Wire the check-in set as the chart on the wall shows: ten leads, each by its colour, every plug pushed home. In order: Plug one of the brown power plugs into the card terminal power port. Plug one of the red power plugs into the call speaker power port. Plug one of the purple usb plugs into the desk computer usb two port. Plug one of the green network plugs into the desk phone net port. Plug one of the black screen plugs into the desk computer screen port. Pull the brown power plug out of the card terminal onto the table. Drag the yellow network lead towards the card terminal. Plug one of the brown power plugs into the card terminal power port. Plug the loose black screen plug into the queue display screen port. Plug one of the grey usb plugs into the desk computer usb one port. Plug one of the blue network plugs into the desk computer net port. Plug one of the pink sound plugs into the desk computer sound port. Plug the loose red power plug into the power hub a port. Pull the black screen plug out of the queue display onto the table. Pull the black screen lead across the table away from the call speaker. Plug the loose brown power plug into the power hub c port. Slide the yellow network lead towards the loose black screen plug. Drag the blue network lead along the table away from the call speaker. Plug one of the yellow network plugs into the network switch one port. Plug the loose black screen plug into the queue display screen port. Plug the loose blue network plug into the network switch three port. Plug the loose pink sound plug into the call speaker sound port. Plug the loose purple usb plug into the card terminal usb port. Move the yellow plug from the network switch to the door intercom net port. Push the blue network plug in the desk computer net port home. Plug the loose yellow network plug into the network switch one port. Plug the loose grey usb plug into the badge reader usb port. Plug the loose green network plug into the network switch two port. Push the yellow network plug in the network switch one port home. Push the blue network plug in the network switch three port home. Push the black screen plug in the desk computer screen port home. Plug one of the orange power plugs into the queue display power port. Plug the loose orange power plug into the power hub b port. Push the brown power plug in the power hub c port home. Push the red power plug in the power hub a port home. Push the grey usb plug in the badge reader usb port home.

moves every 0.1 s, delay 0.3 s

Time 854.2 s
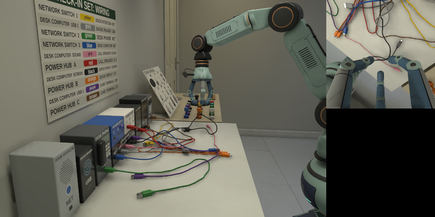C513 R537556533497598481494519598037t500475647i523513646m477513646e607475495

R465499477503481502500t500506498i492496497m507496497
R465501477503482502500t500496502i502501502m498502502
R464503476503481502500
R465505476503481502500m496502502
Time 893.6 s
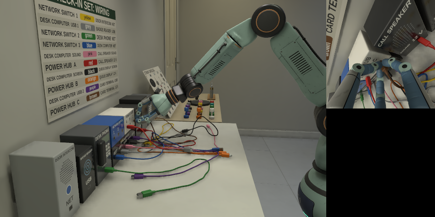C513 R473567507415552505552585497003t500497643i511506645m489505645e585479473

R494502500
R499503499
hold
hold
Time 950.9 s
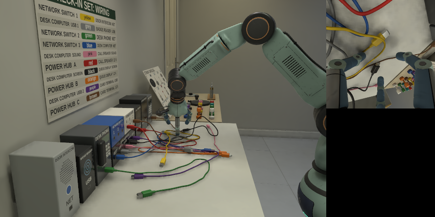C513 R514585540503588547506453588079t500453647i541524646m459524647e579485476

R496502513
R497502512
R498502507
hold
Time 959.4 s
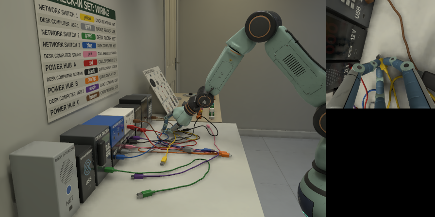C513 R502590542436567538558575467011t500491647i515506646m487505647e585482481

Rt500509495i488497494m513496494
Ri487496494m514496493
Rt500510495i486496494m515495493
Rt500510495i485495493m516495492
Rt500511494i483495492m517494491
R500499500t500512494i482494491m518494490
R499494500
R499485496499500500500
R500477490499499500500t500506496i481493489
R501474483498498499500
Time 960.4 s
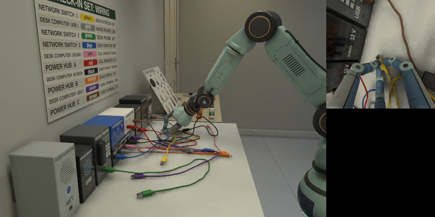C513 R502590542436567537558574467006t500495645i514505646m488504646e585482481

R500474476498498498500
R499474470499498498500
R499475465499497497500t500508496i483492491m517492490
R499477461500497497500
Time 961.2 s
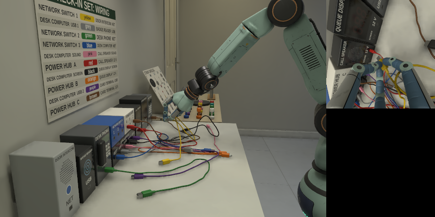C513 R501568518437570533563571470005t500496644i514506646m489504646e600469465

R498491458503495503500e515495490
R498493450503494504500e510491492
R492493438502491507500
R491499431501489508500
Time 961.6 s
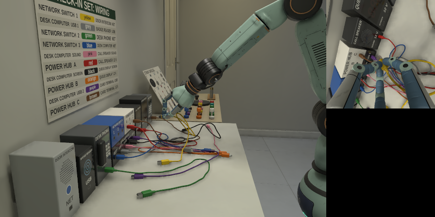C513 R501563504435569532565572476005t500496644i514506646m489504646e608468459

R491499433499488508500
R489502438497488507500
R486505439497491505500
R485508441498495502500
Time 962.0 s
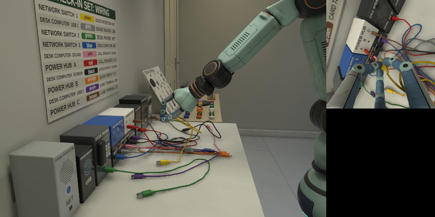C513 R498560478425561525560579486005t500496644i514505646m489504646e610465457

R482509445
R480509451
R480507459
R480505466
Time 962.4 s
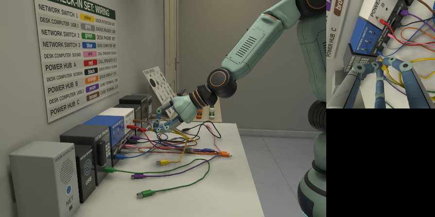C513 R492563451420557515556582490005t500496644i514505646m489504646e602468454

R481503475
R483502483
R490501501
R497500519
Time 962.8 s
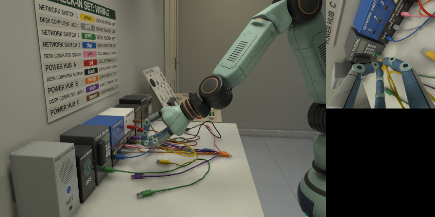C513 R483566434420558515557582490005t500496644i514505646m489504646e593472448

R498500531
R495501536
R489503534
R484503528
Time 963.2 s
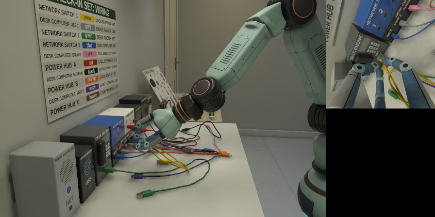C513 R479566437419557515556582490005t500496644i514505646m489504646e592473449

R483502518
R484500511
R490500505
hold
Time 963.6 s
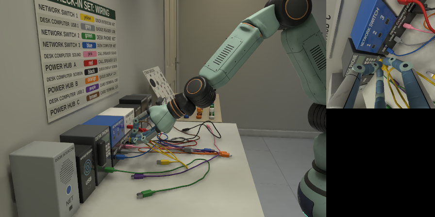C513 R473567451420558515557582490005t500496644i514505646m489504646e588475453

hold
hold
hold
R497498502499495500500
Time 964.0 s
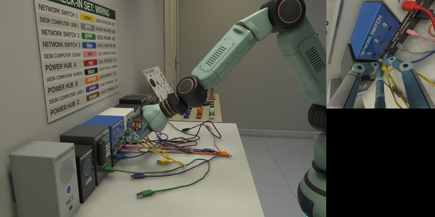C513 R470567453420558515557582490005t500496644i514505646m489504646e587476453

R495496504499491499500
R494496504499492498500
R493498503499494499500
R494501501
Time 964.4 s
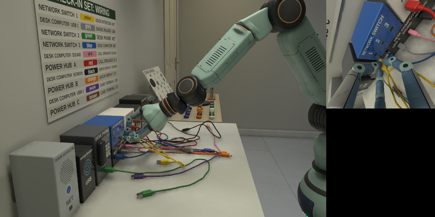C513 R469566454419558508558581494005t500496644i514505646m489504646e587475454

R496502499
R496502498
R496502499
R497502499
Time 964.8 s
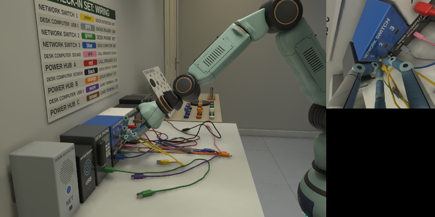C513 R467567454419559504559581495005t500496644i514505646m489504646e586476455

R498501500
R498500500
R498499501
hold
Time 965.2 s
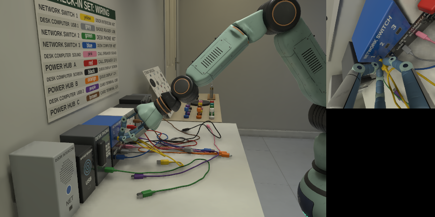C513 R465567454419559504559581495005t500496644i514506646m489504646e584477455

hold
hold
R497500500
R496500500
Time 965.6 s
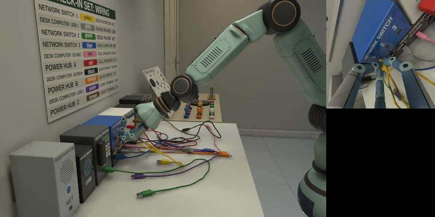C513 R465567454419559504559581495005t500497644i514506646m489504646e584477455

R496501501
R496501501
R495500501
R495500501
R495501501
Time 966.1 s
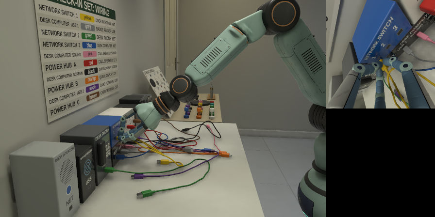C513 R464567454419559504559581495005t500497644i514506646m488504646e584478455

R495501501500500500500
hold
hold
hold
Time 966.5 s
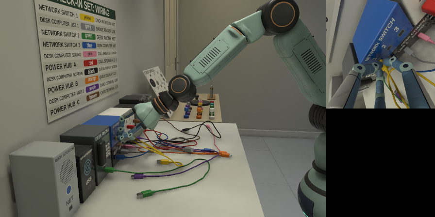C513 R464567454419559504559581495004t500498643i514507646m488504646e583478455

R494501501t500508495i480489488m521491488
R492501501t500513491i474486482m526488482
R492501501m527487481
R491501501i474485482
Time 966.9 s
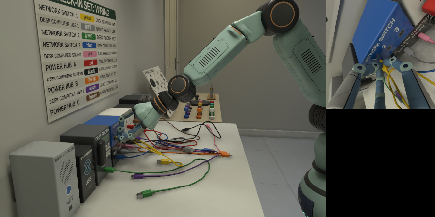C513 R463567454420559504559581495004t500498643i514507646m488504646e583478455

R491501501
R491502501
R494502500
Rt500507496
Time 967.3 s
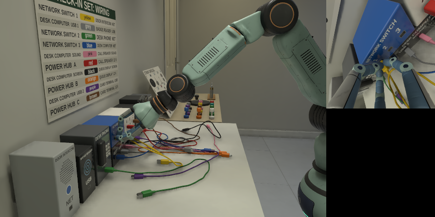C513 R462567454419559504559581495001t500501641i511505645m489502645e582479455

R498502499
R501502498
R501503498
hold
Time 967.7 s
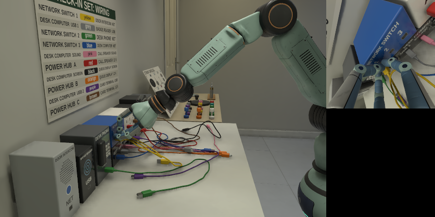C513 R461566455419559504559581496002t500504639i511504645m489500645e582479455

hold
R500500500500500500500
hold
hold
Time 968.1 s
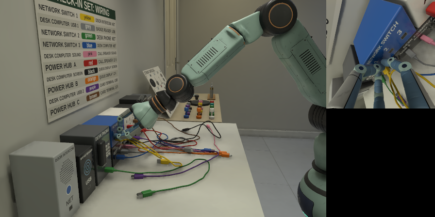C513 R462567455419559504559581496002t500503640i511503645m489499645e582479455

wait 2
R500501499t500502498i481493488m521495486
R501502498t500488503i494500496m507503495
R501502498500500499500t500476506i506507501m494510500
Rt500476507i509509502m491512502
R500501499t500481506i510510503m492512503
